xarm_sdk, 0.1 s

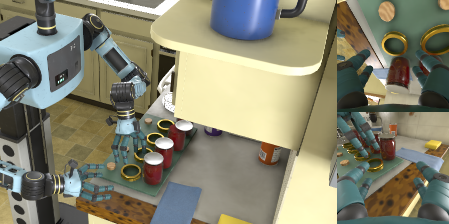R 393 -236 78, 70 69 -21, 70 -71 0, 87, tips 19 -52 131, 19 52 131, -19 52 132, -19 -52 132. L 418 -90 89, 27 -25 -93, 24 95 -19, 84, tips 19 50 131, 19 -50 131, -19 -50 131, -19 50 131. Base. Camera 905 -1123 1041, -28 78 -56, 93 37 7
right.set_servo_cartesian([393.0, -236.3, 77.7, -178.9, -77.8, 43.5])
right.set_gripper_position(664)
right.move_thumb(18.6, -51.7, 131.3)
right.move_index(18.6, 51.8, 131.4)
right.move_middle(-18.6, 51.9, 131.6)
right.move_ring(-18.6, -52.1, 131.5)
left.set_servo_cartesian([417.6, -90.0, 89.4, -168.7, 18.2, 169.6])
left.set_gripper_position(636)
left.move_thumb(18.6, 49.9, 131.2)
left.move_index(18.6, -49.9, 131.4)
left.move_middle(-18.6, -49.9, 131.4)
left.move_ring(-18.6, 49.6, 130.8)
base.move(0.0, 0.0, 0.0)

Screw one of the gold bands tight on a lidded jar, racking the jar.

right.set_servo_cartesian([393.1, -235.8, 77.7, -179.2, -77.8, 43.8])
right.move_thumb(18.6, -51.8, 131.2)
right.move_index(18.6, 52.1, 131.4)
right.move_middle(-18.6, 52.3, 131.5)
right.move_ring(-18.6, -52.4, 131.5)
left.set_servo_cartesian([420.6, -100.1, 71.1, -168.8, 15.4, 173.4])
left.set_gripper_position(638)
left.move_thumb(18.6, 50.4, 130.4)
left.move_index(18.6, -49.8, 130.5)
left.move_middle(-18.6, -50.2, 130.9)
left.move_ring(-18.6, 49.6, 130.7)
base.move(-0.2, 0.1, 0.0)
